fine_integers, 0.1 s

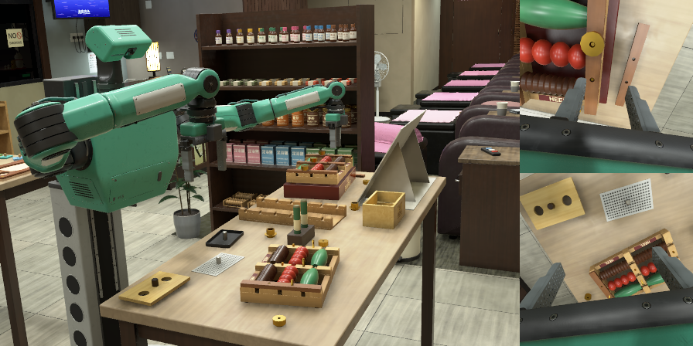R 489 -108 271, 0 0 -100, 0 100 0, 110. L 303 867 136, 2 -7 -100, -20 98 -7, 50. Base. Camera 1423 -1167 608, -57 78 -24, 81 58 -5
48910,-10834,27109,-11,-31395,30,11000,30328,86748,13640,-3139,31111,-1159,4973,0,0,0

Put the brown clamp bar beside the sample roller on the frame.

48902,-10858,27112,-11,-31394,17,11000,28534,90747,11187,-3009,31173,-987,4973,0,2,-1
